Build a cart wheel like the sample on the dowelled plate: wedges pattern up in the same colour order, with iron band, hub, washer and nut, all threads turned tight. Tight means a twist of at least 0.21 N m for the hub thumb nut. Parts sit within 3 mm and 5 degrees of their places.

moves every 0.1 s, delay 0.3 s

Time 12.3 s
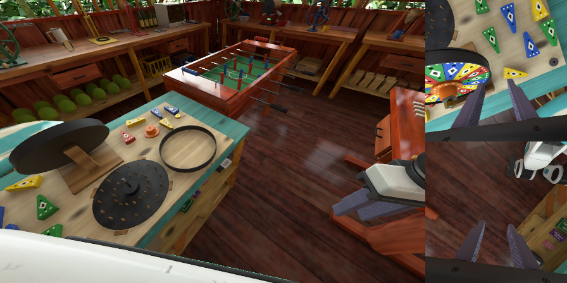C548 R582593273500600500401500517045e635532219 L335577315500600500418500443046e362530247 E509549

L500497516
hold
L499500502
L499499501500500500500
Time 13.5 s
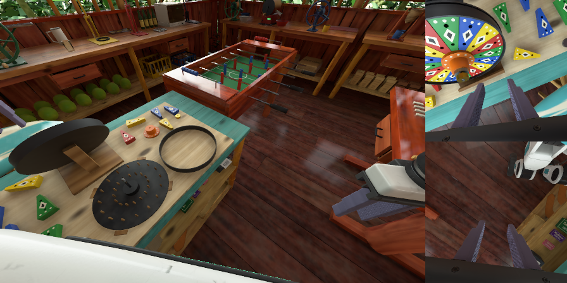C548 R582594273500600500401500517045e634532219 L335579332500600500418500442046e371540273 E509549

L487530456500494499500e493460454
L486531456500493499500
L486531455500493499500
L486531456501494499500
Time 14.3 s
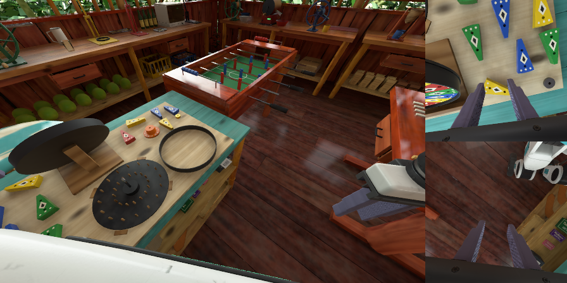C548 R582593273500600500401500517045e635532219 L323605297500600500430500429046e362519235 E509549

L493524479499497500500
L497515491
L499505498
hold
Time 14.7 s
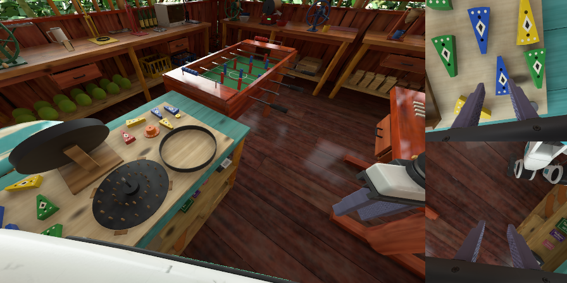C548 R582593273500600500401500517045e635532219 L317618280500600501436501423046e363517230 E509549

hold
L499509500
L499517499
L499519500
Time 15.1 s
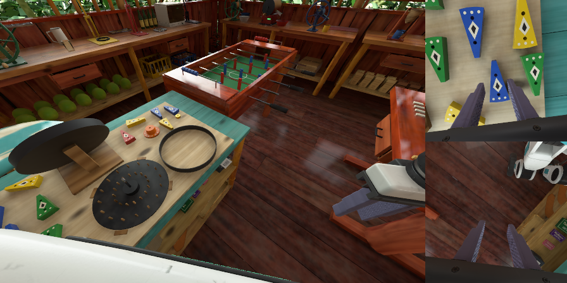C548 R582593273500600500401500517045e634532219 L316622277500600500437500422046e362518230 E509549

L500516500
L500510500
hold
hold
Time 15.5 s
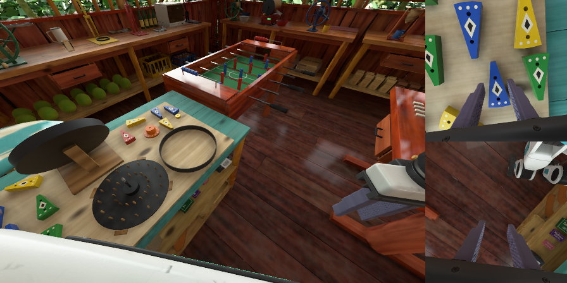C548 R582593273500600500401500517045e635532219 L316628277500600500437500422046e362521232 E509549

L500499500500500501460
L500500500500500501460
L500500499500500500460
L500500499500500500462
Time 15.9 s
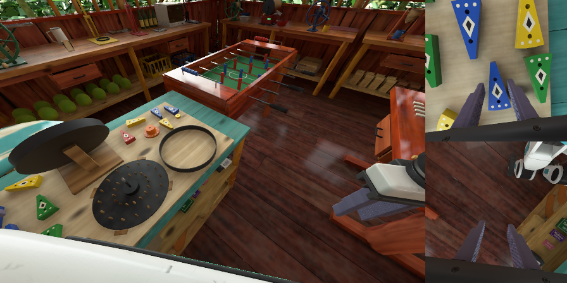C548 R582593273500600500401500517045e635532219 L316630277500600500437500422046e362522233 E509549

L500498500
L500488500
L501478499
L506472494
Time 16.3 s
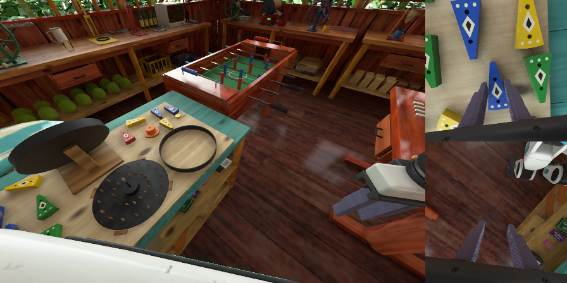C548 R582593273500600500401500517045e635532219 L316630277500600500437500422033e362522233 E509549

L513472486
L524483475
L535494468
L543500472500497499500
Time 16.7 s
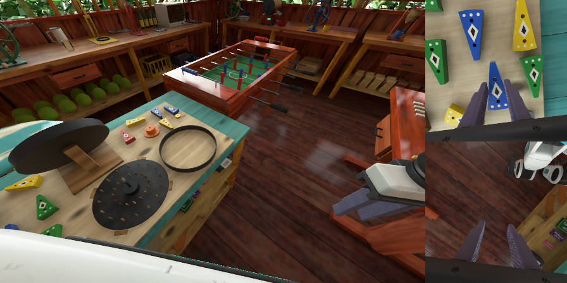C548 R582593273500600500401500517045e635532219 L318620275499600500437499422033e363517228 E509549

L548500483500493499500
L550500501500490499500
L549500516500487499500
L547501526499486499500
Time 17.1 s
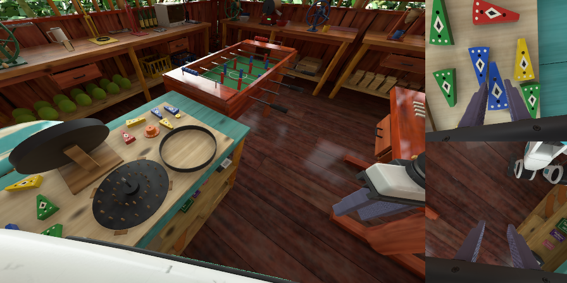C548 R582593273500600500401500517045e635532219 L334617264499600501440500420033e369505216 E509549

L545501530500485499500
L544500531500484499500
L544500531501484499500
L544500531501485499500
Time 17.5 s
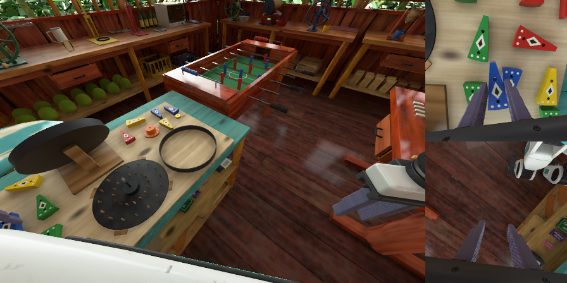C548 R582593273500600500401500517045e634532219 L355617271499600500456499410033e372497219 E509549

L544500532501485499500
L544500531500485500500e491517523
L544500531500484500500
L543500531501484500500
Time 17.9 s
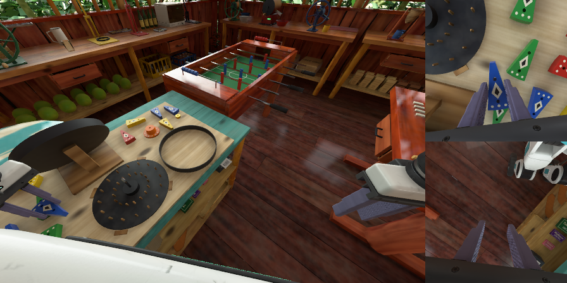C548 R582593273500600500401500517045e635532219 L374617285500600500478500403033e371496230 E509549

L541502530501485499500
L532508523501489499500
L520514514501493500500
L509511507500496500500
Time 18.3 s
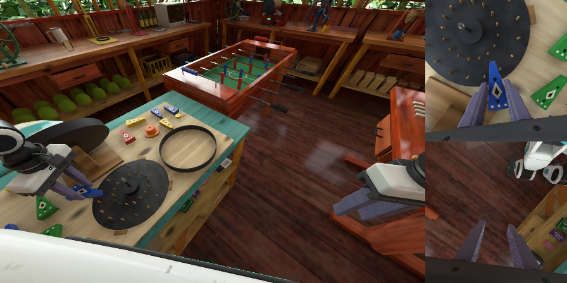C548 R582593273500600500401500517045e635532219 L393617298499600500500500400033e366506241 E509549

hold
L500500500
hold
hold
